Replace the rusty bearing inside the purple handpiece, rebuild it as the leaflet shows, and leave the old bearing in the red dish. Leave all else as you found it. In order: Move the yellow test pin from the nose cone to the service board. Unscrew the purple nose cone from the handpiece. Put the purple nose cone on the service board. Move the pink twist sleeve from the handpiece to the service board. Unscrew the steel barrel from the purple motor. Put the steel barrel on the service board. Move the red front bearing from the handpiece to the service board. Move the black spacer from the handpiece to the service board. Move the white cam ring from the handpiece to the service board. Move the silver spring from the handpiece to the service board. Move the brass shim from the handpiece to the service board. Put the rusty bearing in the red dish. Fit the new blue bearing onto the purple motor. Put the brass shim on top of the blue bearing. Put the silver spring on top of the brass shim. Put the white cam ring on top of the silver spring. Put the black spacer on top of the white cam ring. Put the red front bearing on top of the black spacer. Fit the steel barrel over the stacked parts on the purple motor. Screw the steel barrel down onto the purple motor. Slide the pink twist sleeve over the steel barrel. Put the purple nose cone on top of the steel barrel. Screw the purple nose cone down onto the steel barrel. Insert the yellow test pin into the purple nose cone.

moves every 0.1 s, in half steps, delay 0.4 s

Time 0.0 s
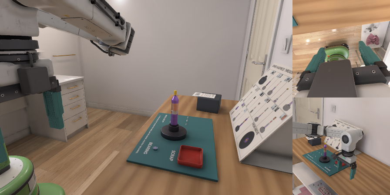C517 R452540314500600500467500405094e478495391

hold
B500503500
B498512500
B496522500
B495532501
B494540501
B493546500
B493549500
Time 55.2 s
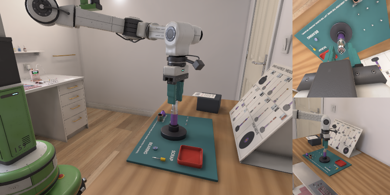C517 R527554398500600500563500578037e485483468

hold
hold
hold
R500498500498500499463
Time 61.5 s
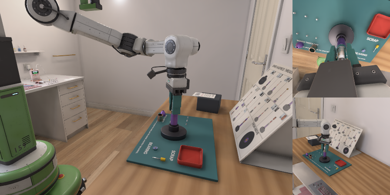C517 R527561398501600500490500401031e481499466

R500498500501620498500e506482502
R500498500501620498500
R500500500500622500500
R500500500500622500500e504484500
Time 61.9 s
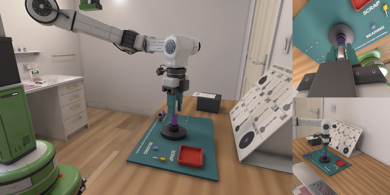C517 R528561398500600500417500445031e482495467

R500500500500622500500
R498498499500620500500e504482500
R500500500500620500500
R500498500500622500500
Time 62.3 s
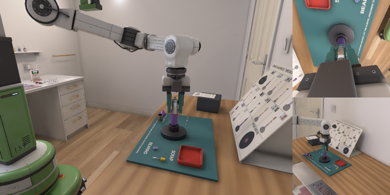C517 R528561398500600500404500530031e483492467

R497500501500622500500e503486502
R500498500501620498500
R500498500498620499500
R500500500500596500500
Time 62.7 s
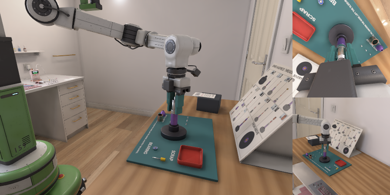C517 R528561398500600500462500593031e484489467

R499500502500548500500e501490503
hold
hold
hold
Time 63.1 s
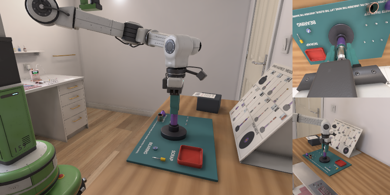C517 R527561398500600500546500589031e484487467

R500500500500500500469
hold
hold
hold
hold
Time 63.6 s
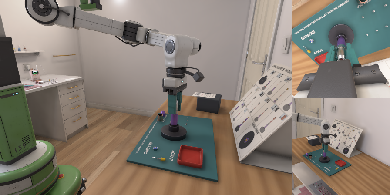C517 R527561398500600500556500583031e485486467

hold
R500498500500474500500
R500498500500426500500
R500498500500392500500
R500498500500380500500e498508499
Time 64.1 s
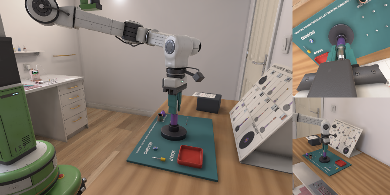C517 R527561398500600500556500583025e485486467

R500498500500380500500
R500498500500380500500
R500498500500378500500e497510501
R500498500500378500500
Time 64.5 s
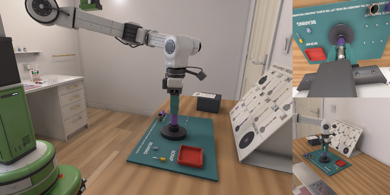C517 R527561398500600500504500600025e484488467

R500498500500378500500
R500498500500378500500e496512500
R500498500498380499500
R500498500498380499500
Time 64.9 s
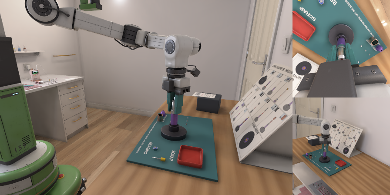C517 R527561398500600500425500566025e484490467

R500498500500378500500e496514500
R500498500500378500500
R500498500500380500500
R499498502500380500500e494514501
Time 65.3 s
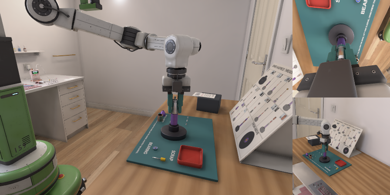C517 R528561398500600500401500484025e482494467

R499498502500378500500
R499498502500378500500
R500498500500378500500e492520497
R500498500500380500500
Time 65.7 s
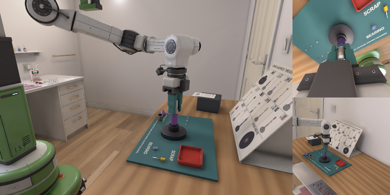C517 R528561398500600500450500413025e481497466

R500498500500380500500
R500498500498378499500e491522496
R498498499498378499500
R500498500500380500500
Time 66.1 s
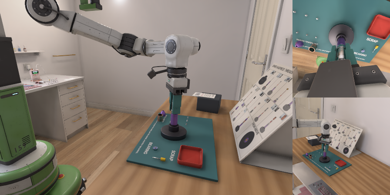C517 R528561398500600500536500407025e480502465

R500498500500380500500e490524494
R500498500498378499500
R500498500500404500500
R500498500500452500500
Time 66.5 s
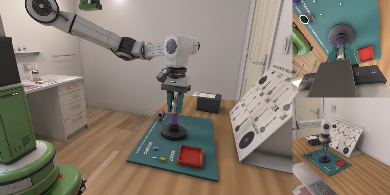C517 R528561398500600500595500468025e478507464

hold
hold
R500498500500500500510
R500498500500500500506
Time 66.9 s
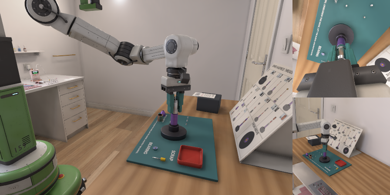C517 R527561398500600500591500541025e476511462

hold
hold
R498500499500508500500e504492505
R498500499500550500500e506484509
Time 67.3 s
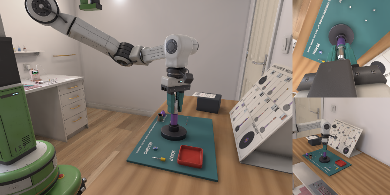C517 R527561398500600500590500543025e476511462

R499498502500594500500
R500500500500616500500e510474511
R500500500500620500500
R500500500500622500500
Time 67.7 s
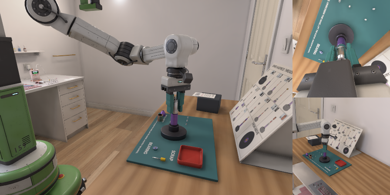C517 R527560398500600500596500529031e477510463

R500498500500622500500e509476508
R500498500500622500500
R498498499500620500500e509474508
R498500499500620500500
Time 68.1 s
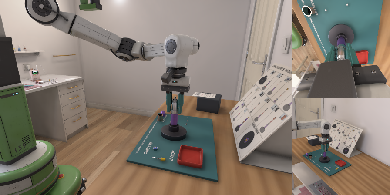C517 R527561398500600500584500446031e479505465

R500500500500622500500
R500500500500622500500e507478504
R500500500500620500500
R500498500500620500500
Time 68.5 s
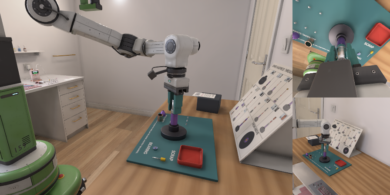C517 R527561398500600500512500401031e481500466

R498498499500622500500e506480502
R500498500500622500500
R500498500500620500500
R500502500500620500500e504484500
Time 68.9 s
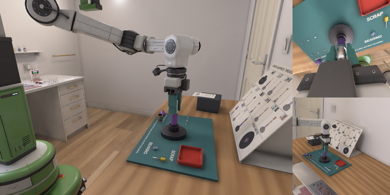C517 R527561398500600500431500428031e482496467

R500500500501622498500
R499498502501622498500
R498500499500620500500e503486502
R500500500500620500500
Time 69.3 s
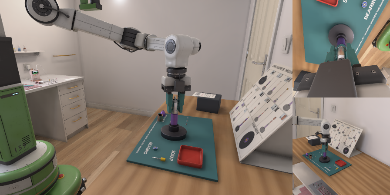C517 R527561398500600500400500508031e483492467

R500498500500622500500
R500498500500622500500e503484502
R500500500500620500500
R500500500500620500500
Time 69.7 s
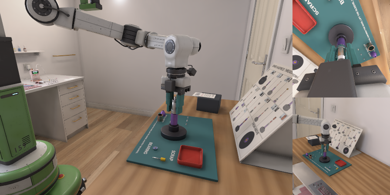C517 R528561398500600500443500582031e484489467

R499500502500614500500e502490501
R499498502500572500500
R500498500500528500500
hold
